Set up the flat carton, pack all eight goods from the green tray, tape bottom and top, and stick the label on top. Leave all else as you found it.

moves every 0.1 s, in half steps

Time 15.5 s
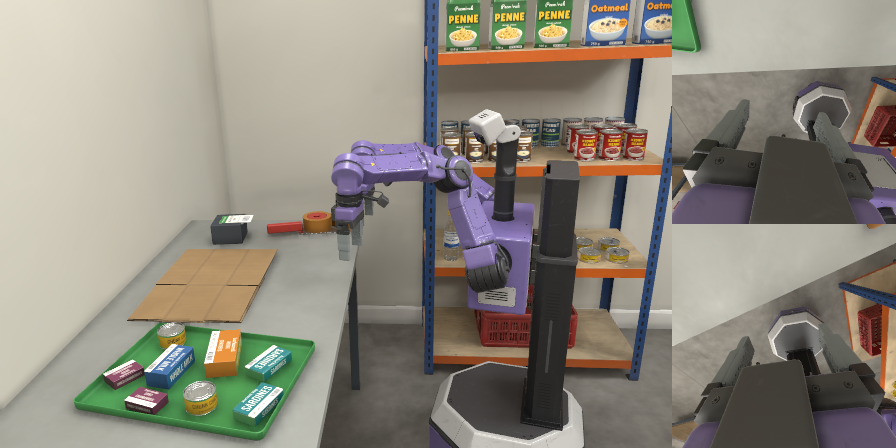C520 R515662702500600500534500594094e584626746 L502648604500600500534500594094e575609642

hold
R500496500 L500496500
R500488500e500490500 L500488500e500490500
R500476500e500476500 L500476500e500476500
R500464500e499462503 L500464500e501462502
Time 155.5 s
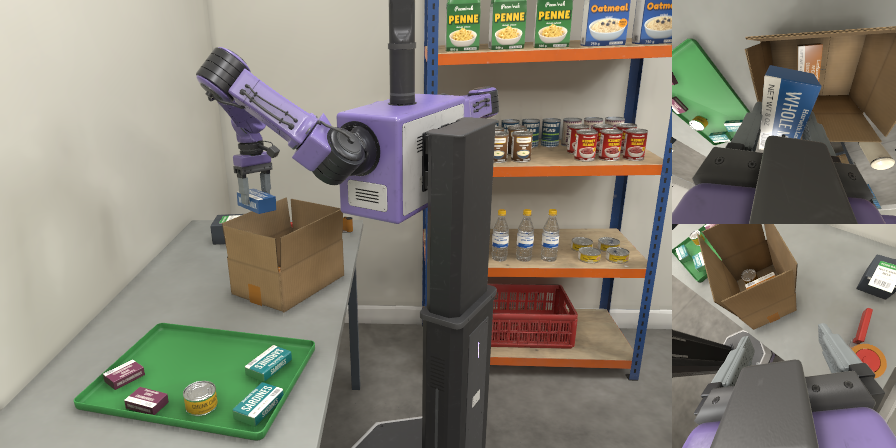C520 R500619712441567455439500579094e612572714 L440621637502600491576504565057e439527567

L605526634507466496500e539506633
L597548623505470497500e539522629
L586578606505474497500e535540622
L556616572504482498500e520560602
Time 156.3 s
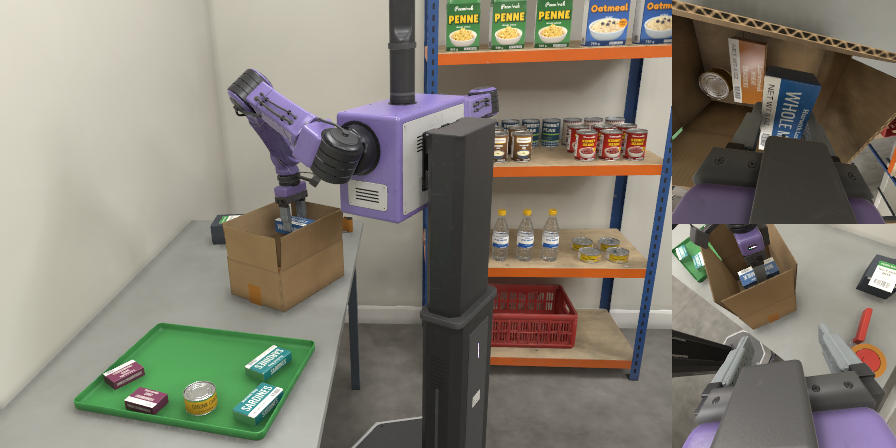C520 R500619712441567455439500579094e612572714 L461654663506600495560501580057e446544603

L498664501e497616545
L500634500e499600532
L497600499e501576520
L497562499e506548515
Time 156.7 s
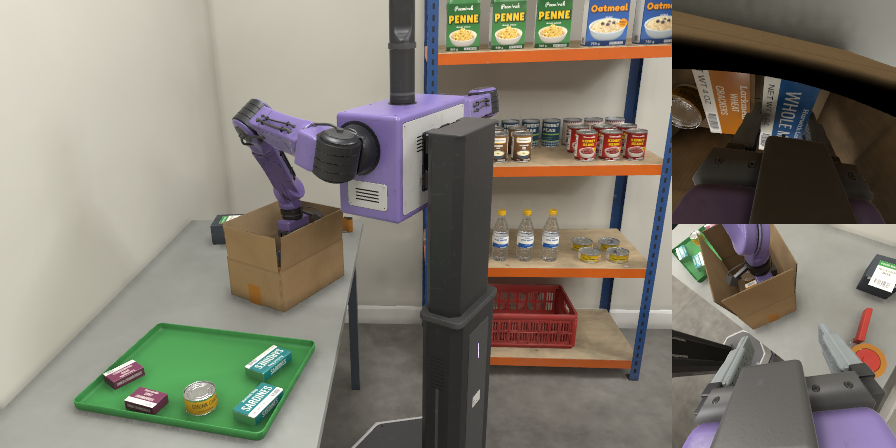C520 R500619712441567455439500579094e612572714 L461679663506600495560500580057e446562610

L497542499e505532509
L500524500e503520505
L500514500500500500510e501512502
L500506500e501506502
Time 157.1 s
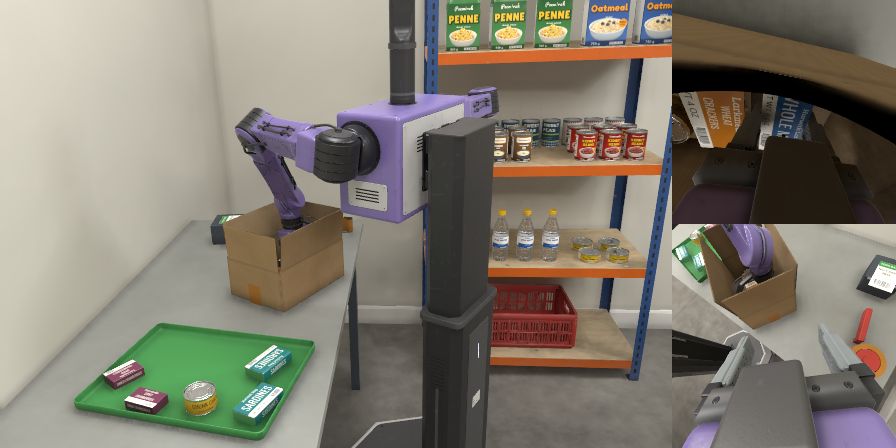C520 R500619712441567455439500579094e612572714 L461685663506600496560500580058e447567611

Le500502500
hold
hold
hold
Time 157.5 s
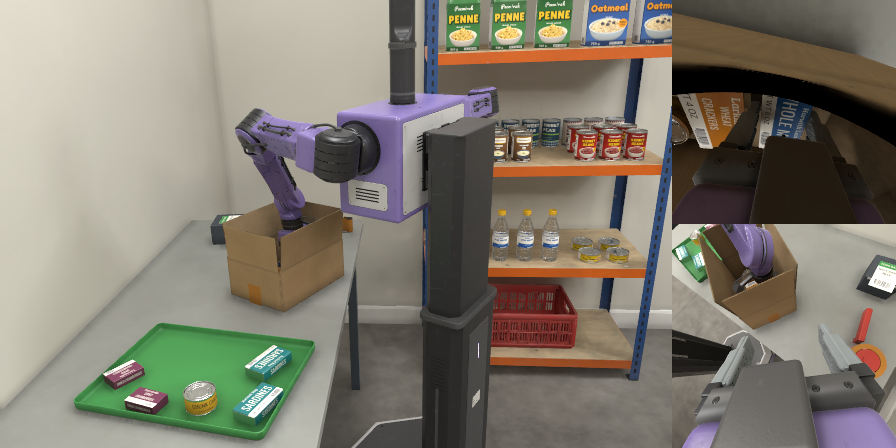C520 R500619712441567455439500579094e612572714 L461685663506600495560500580067e447567611

L500444500
L500388500e490414473
L498340501e489382458
L501330497500500500500e493382447
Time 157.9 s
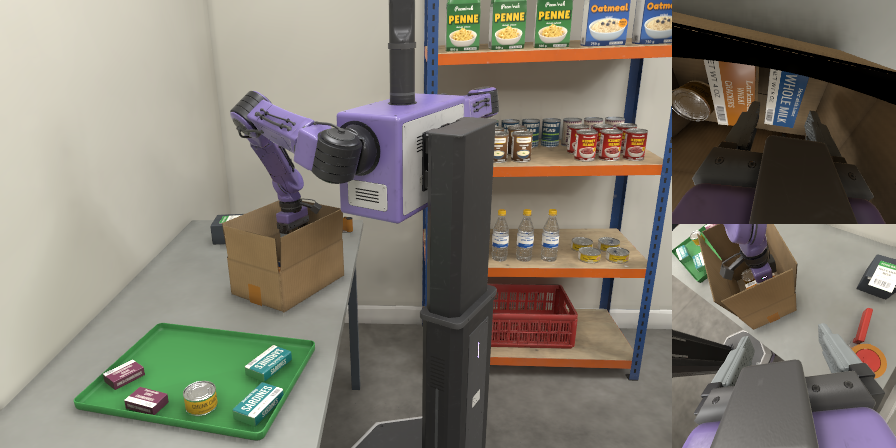C520 R500619712441567455439500579094e612572714 L461671663506600496560500580067e446556608

L502328499e498390445
L500330496e502398440
L490334485498494501500e505404432
L473346467496486502500e505410420
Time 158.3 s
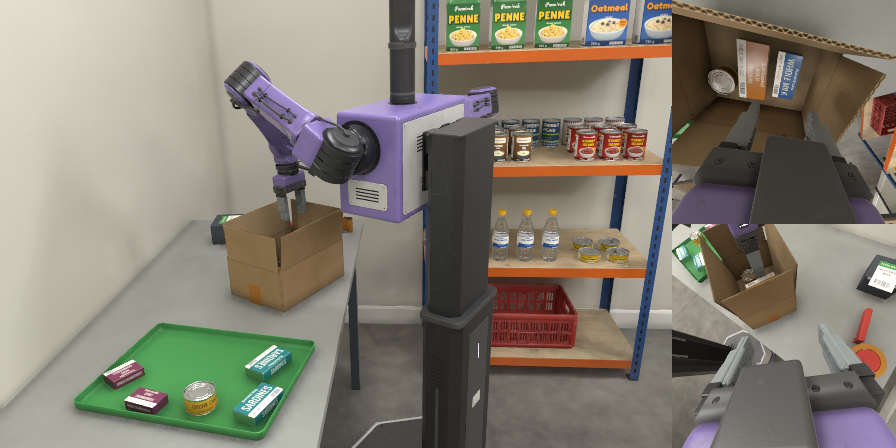C520 R500619712441567455439500579094e612572714 L460642662505600496560500580067e445537598

L448376432496470505500e502418406
L424410400493458508524e500426394
L407438375492448511500e501436386
L401454365493444513500e504446384
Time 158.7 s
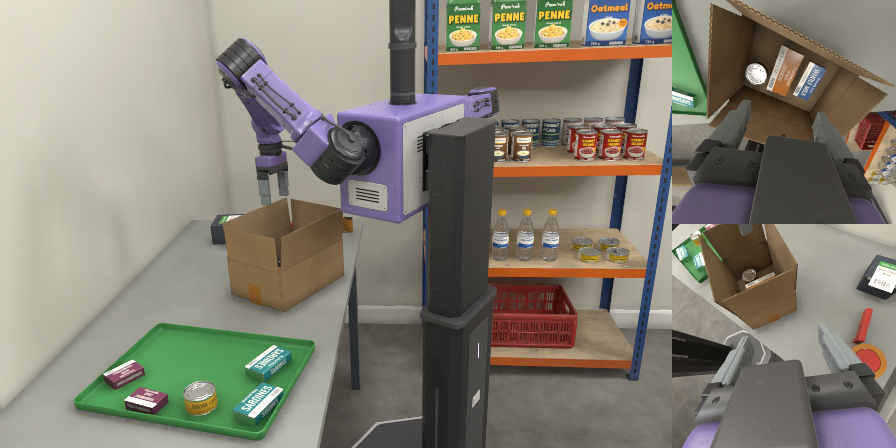C520 R500619712441567455439500579094e612572714 L447623646501600494537505593091e446524581

L405470358496446514500e510456382
L412482354499448514500e514464382
L418494349499454514500e520472383
L425504345501456515500e524478383
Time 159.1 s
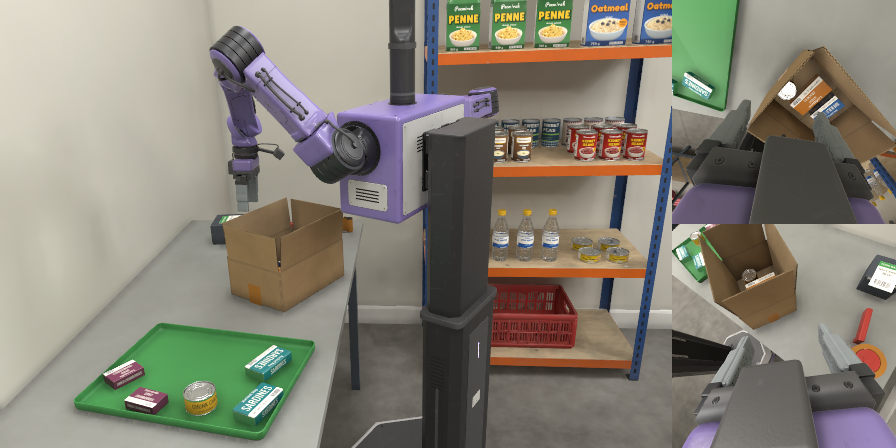C520 R500619712441567455439500579094e612572714 L432620621495600494508507599091e447517560

L430516342501460515500e528486386
L436522346504462516500e532494393
L452524371503470514500e529498414
L465520401503478510500
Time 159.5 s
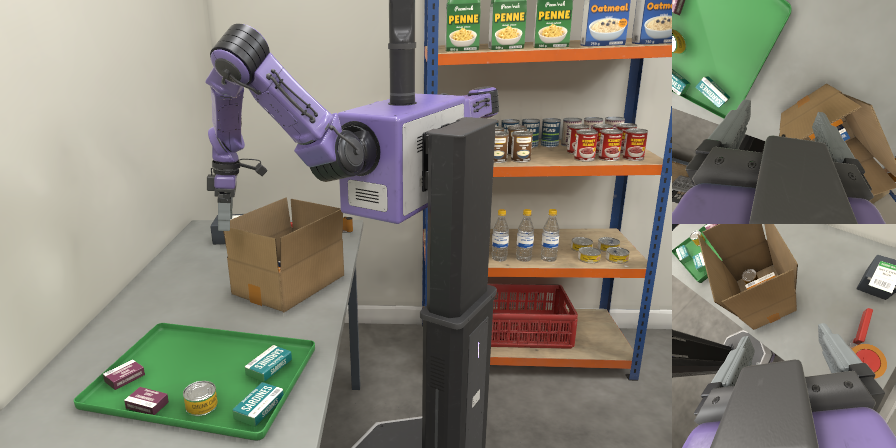C520 R500619712441567455439500579094e612572714 L422624597488599495487503599091e452516541

L476518425502484508500
L481518433501486506500e528484485
L479520425501484506500e553450549
L471528398501478511500e565436583
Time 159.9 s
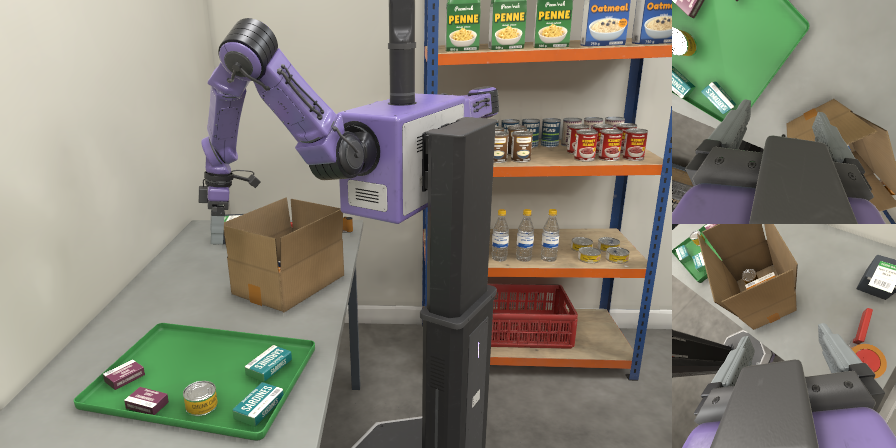C520 R500619712441567455439500579094e612572714 L418627587486599495480501598091e457514537

L464534368503470514500e552450577
L467544348503466514500
L476550339502462512500
L485560336500460509500
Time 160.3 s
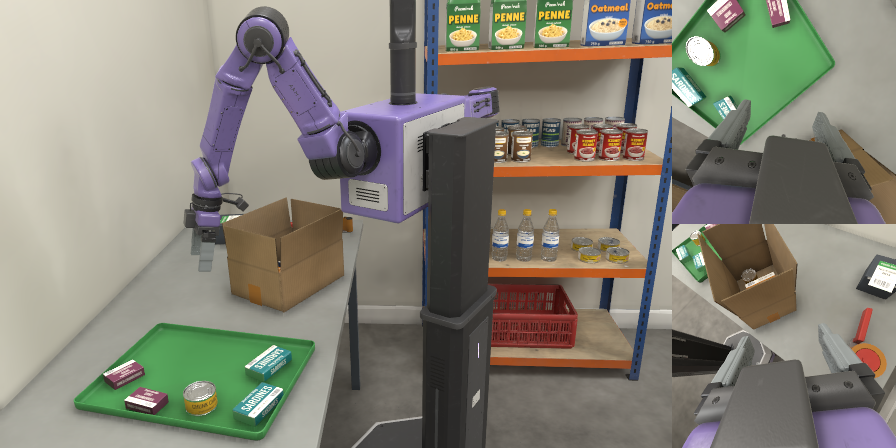C520 R500619712441567455439500579094e612572714 L412635560478597494459497591091e462508546

L495564337499458507500
L510568343497458504500
L521572347496456500500
L528576347495456498500
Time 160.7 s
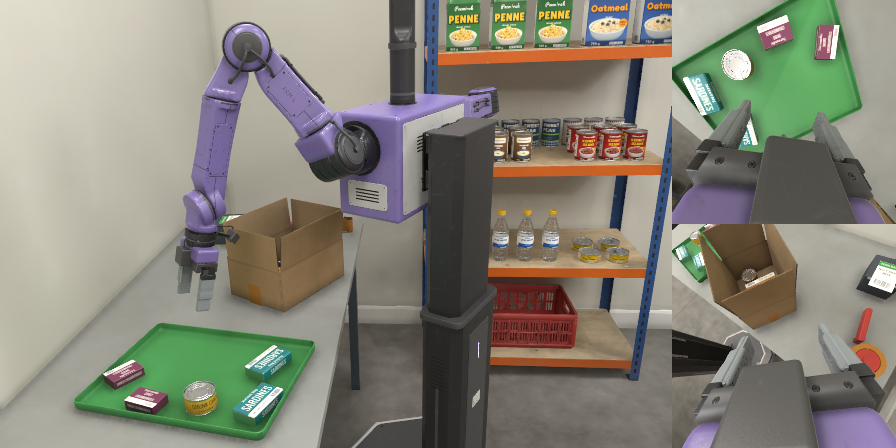C520 R500619712441567455439500579094e612572714 L413646533479597488438496578091e453513549

L530578348495456498500e415574498
L532578352495456498500
L533570370494460497500
L525548410496472497500
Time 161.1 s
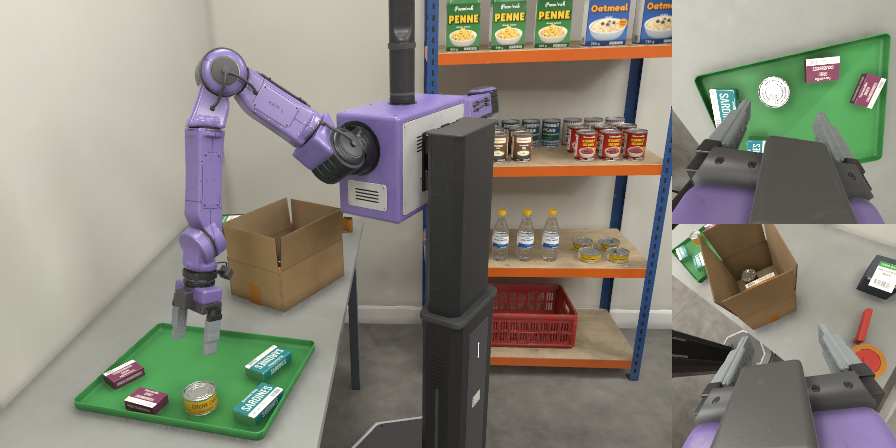C520 R500619712441567455439500579094e612572714 L418659509484597480421499561091e441525546

L515526451497484499500
L507510483
hold
hold
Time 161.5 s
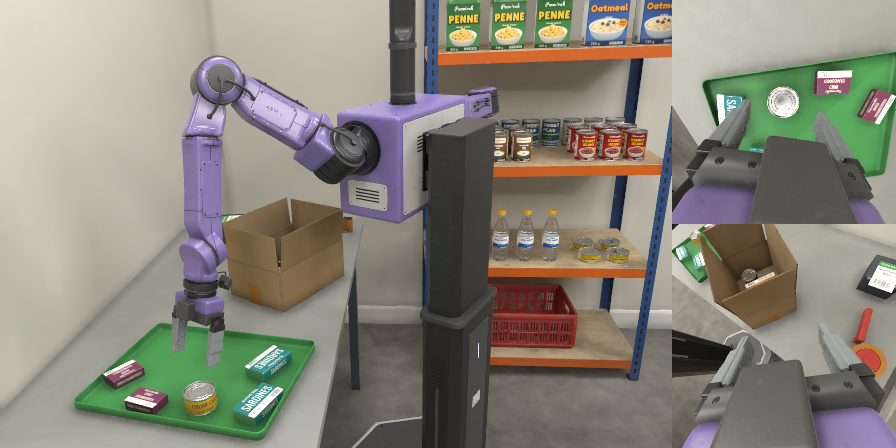C520 R500619712441567455439500579094e612572714 L419661505485597479418500557091e438529543

hold
hold
L498524501
L496548502
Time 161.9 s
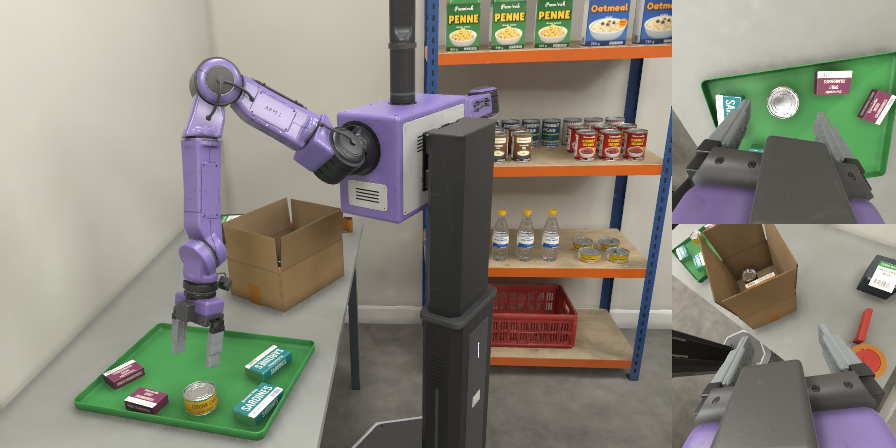C520 R500619712441567455439500579094e612572714 L419663505485597479418500557091e438530544

L496568505
L496572505
L497576504
L500576500500500500500
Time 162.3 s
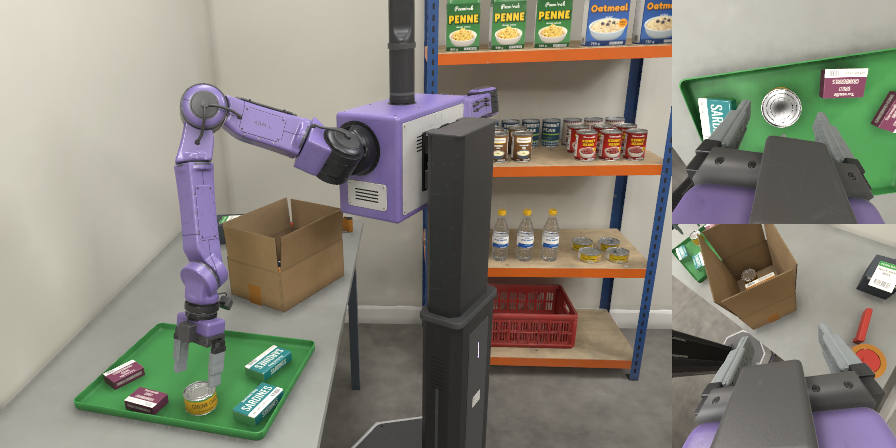C520 R500619712441567455439500579094e612572714 L418675506485597479418500557091e429542548

L502568499
L502556499
L500540500e487544509
L500526500
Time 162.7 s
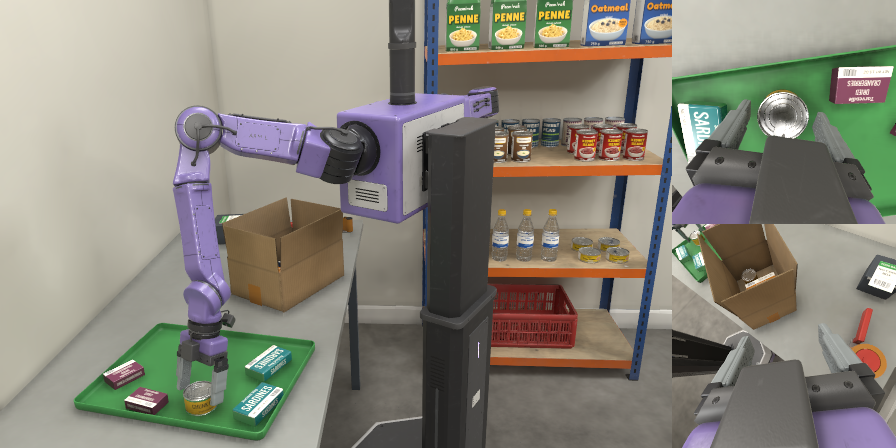C520 R500619712441567455439500579094e612572714 L418685505485597479418500557091e425554549

hold
L501504502
hold
L500500500500500500471
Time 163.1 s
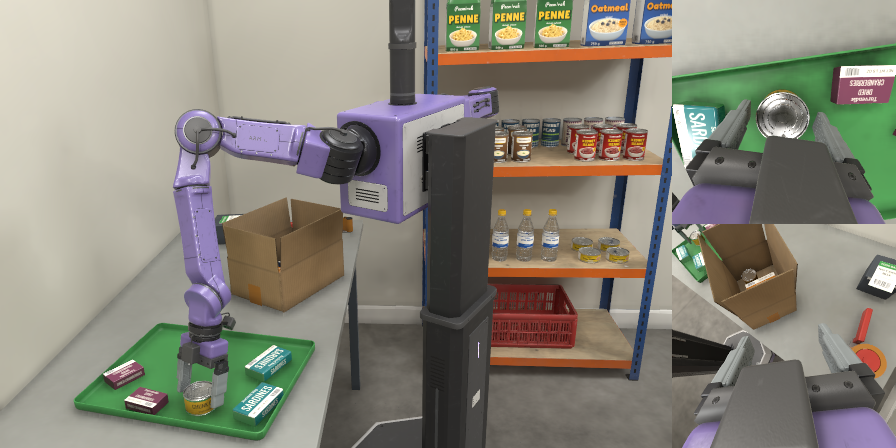C520 R500619712441567455439500579094e612572714 L418686506485597479418500557088e425556550

hold
hold
hold
L500498500
L500488500500500500495
